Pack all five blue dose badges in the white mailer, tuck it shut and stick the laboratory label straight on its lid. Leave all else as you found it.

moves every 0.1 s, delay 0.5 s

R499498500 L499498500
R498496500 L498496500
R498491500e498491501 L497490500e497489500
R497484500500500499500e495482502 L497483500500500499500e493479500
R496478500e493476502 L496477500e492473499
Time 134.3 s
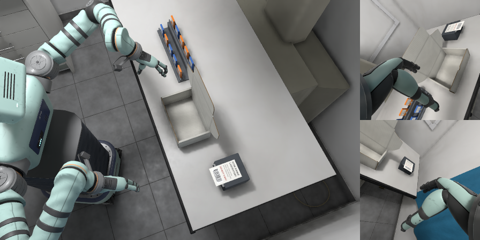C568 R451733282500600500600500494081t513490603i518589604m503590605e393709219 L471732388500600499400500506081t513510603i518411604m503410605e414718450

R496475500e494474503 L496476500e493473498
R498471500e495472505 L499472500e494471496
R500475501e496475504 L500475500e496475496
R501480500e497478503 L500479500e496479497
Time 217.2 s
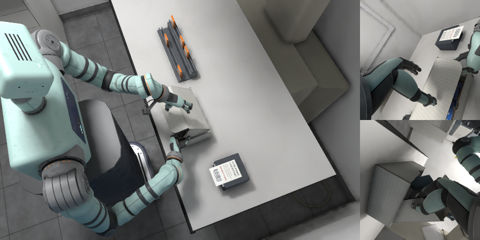C568 R505778341571537560436497577000t513531604i518543606m504544604e432765254 L496753358506600504400506507070t512502605i518419605m504419605e424755394

hold
Rt503505498
Rt501503499i500497499
Rt500499500i500501500
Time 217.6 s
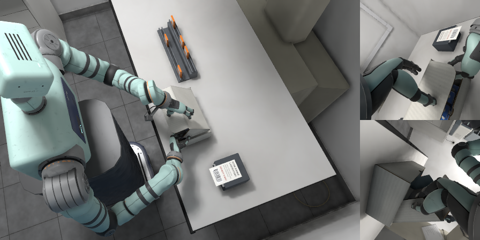C568 R505778341571537560436497577000t513531604i518543606m504544604e432765254 L498757355506600503400506507070t512502605i518419605m504419605e426753398

Rm500501500
Rt500498500i500502500m500502500
Rt500498500i500502500m500503500
Rt500496500i500504500m500504500
Rt500492500i500512500m500509501
Rt500494500m500509501
hold
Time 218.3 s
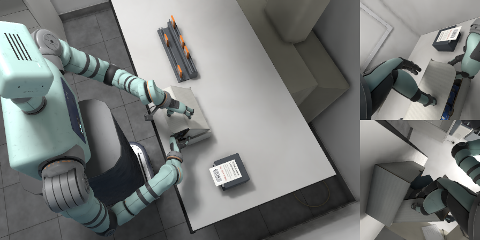C568 R505778341571537560436497577002t513530604i518544606m504544604e432765254 L498757355506600503400506507070t512502605i518419605m504419605e426753399

hold
hold
hold
Lt501500500
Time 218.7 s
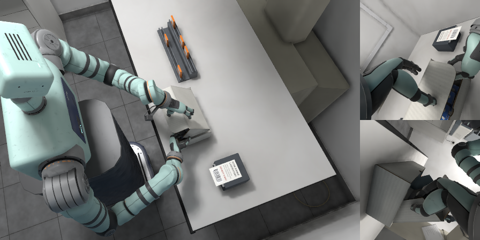C568 R505778341571537560436497577010t513526604i518548606m504549604e432765254 L498757355506600503400506507070t512502605i518419605m504419605e426753399

hold
R493499498
R485499494
R485497488500501502500m499501501
R490494483501503505500
R499492477501505509500e493496487
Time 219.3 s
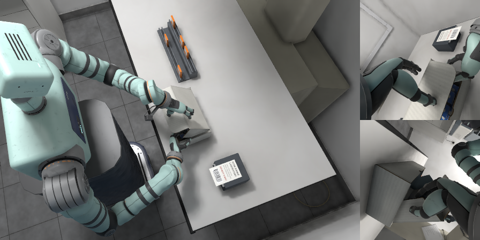C568 R505778341571537560436497577022t513522604i518557606m504556605e432765254 L498757355506600503400506507070t513502605i518419605m504419605e426753399

R508489473500508513500i500501500m500501500
R512489478500509515500t500494501i500506500m500506500
R514492487500509515500t500488501i500512500m500512500
R515494495500509515500t500484501i500516500m500516500
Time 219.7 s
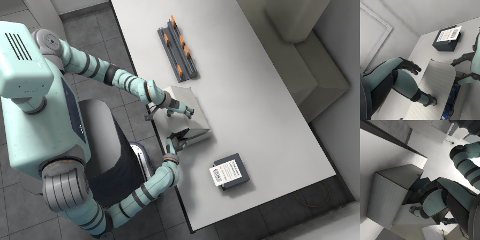C568 R501778338571538560437496577022t513522604i518557606m504556605e428764251 L498757355506600503400506507070t513502605i518419605m504419605e426753399

R515494500500509515500t500486500i500514500m500514500
R516494502500510515500m500508499 Lt500499500
R516495503501510515500
R516496504501509515500e519500510
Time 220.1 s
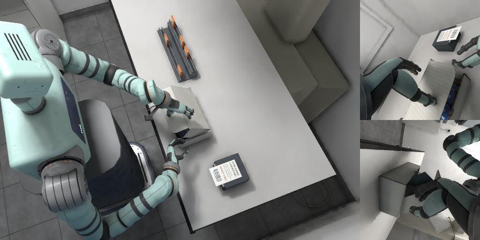C568 R503774327569551552447485584025t513521604i518558606m503558606e428762245 L498757355506600503400506507070t513502605i518419605m504419605e426753399

R516496504500509516500e520499511
R516497505500509516500
R515499505500509515500
R515501507500510515500
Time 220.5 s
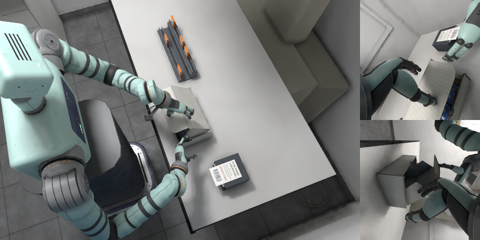C568 R511773326562566543465475590057t513505605i518575606m503575606e436761245 L498757355506600503400506507070t513502605i518419605m504419605e426753399

R517503510500510515500 Lt499500500
R518506513500509515500
R517510516500509515500
R516513519500509515500
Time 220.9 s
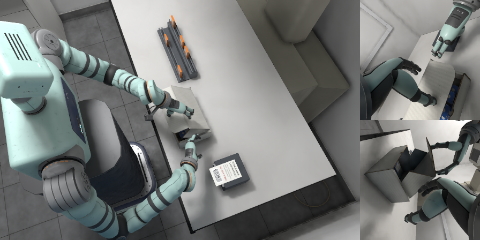C568 R518773328549580535484468594060t513503605i518576606m503575605e445760250 L498757355506600503400506507070t513502604i518419605m504419605e426753399

R515514519500509515500
R513514519500509515500e515497527
R511515519500509514500
R502517520500507510500 Lt501500500
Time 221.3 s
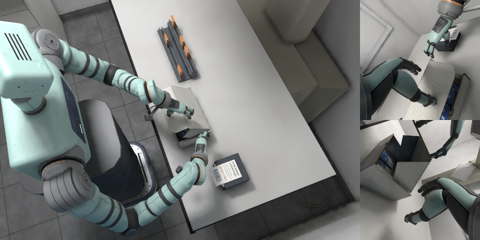C568 R525775331533590529506467594060t513503605i518576606m503575605e454759256 L498757355506600503400506507070t512502604i518419605m504419605e426753399

R492520522500503504500
R487516516
R487507506
R491501501
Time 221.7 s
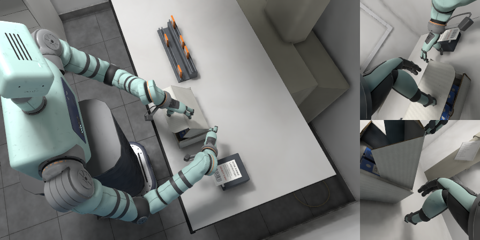C568 R532782340515596525526472592060t513503605i518576606m503575605e462757266 L498757355506600503400506507070t512502604i518419605m504419605e426753398

hold
R498499500
Ri500499499 Lt499500500
hold
